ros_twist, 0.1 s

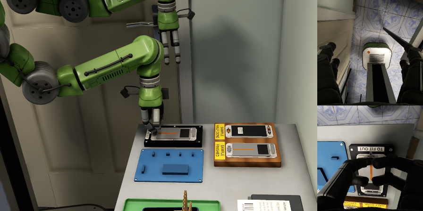R 437 -150 34, -1 -8 -100, 20 98 -8, 0, tips 0 1 146, 18 11 108, -18 11 109, -18 -11 109. L 525 115 169, 0 0 -100, 0 -100 0, 126, tips 18 74 147, 18 -74 147, -18 -74 147, -18 74 147. Camera 406 -1282 780, 4 86 -51, 99 -9 -8

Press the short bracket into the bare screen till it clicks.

right_twist: {linear: {x: 0.012, y: -0.002, z: 0.054}, angular: {x: 0.00, y: 0.00, z: 0.00}}
right_gripper: {position: 0.000}
right_thumb: {thumb_x: -0.001, thumb_y: -0.014, thumb_z: 0.004}
right_index: {index_x: 0.000, index_y: 0.000, index_z: 0.000}
right_middle: {middle_x: 0.000, middle_y: 0.000, middle_z: 0.000}
right_ring: {ring_x: 0.000, ring_y: 0.000, ring_z: 0.000}
left_twist: {linear: {x: 0.010, y: 0.001, z: -0.005}, angular: {x: 0.00, y: 0.00, z: 0.00}}
left_gripper: {position: 0.126}
left_thumb: {thumb_x: 0.000, thumb_y: 0.000, thumb_z: 0.000}
left_index: {index_x: 0.000, index_y: 0.000, index_z: 0.000}
left_middle: {middle_x: 0.000, middle_y: 0.000, middle_z: 0.000}
left_ring: {ring_x: 0.000, ring_y: 0.000, ring_z: 0.000}
